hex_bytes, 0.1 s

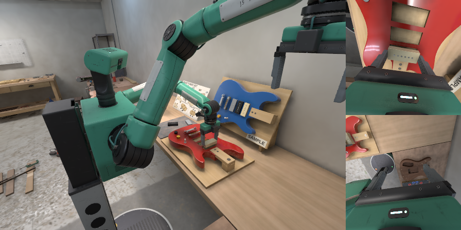R 272 113 345, 0 100 0, 49 0 -87, 110. L 180 553 823, 0 100 0, 87 0 49, 85. Base. Camera 655, -3 41 91, 100 6 0

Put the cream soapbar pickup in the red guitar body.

80080080080080080000080180282E800800800508800800800
